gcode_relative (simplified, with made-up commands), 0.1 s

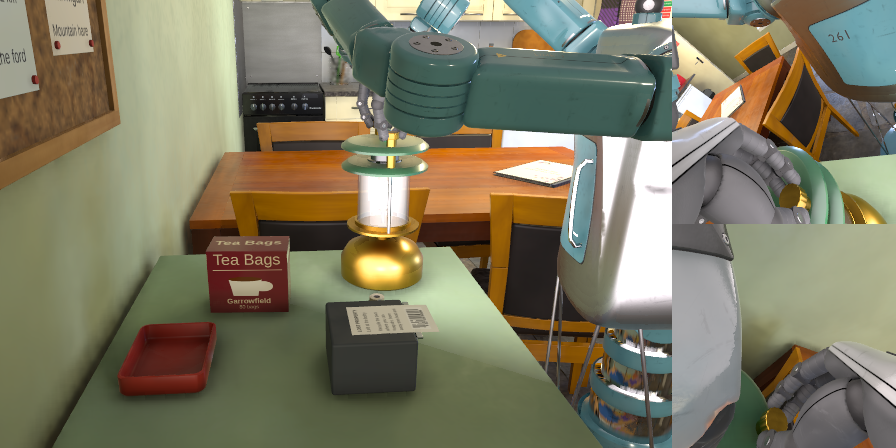R 485 -80 286, 0 0 -100, 95 -30 0, 19, tips 16 30 124, 24 65 125, 6 64 125. L 448 31 285, 0 0 -100, 54 84 0, 19, tips 15 -30 124, 24 -64 125, 6 -65 125. Base. Camera 312 959 441, 23 -92 -32, -97 -24 0

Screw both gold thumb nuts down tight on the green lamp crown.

T1 G91 G1 X0.0 Y-0.3 Z0.4 A-0.2 B0.0 C5.1 S21.5
T1 M100 (thumb) 0.1 -1.8 0.2
T1 M100 (index) 0.3 1.8 0.0
T1 M100 (middle) 0.0 1.5 0.0
T2 G91 G1 X0.3 Y-0.6 Z-0.8 A0.0 B0.0 C5.3 S21.5
T2 M100 (thumb) -0.1 1.6 0.1
T2 M100 (index) -0.1 -2.0 0.0
T2 M100 (middle) 0.0 -2.0 0.2
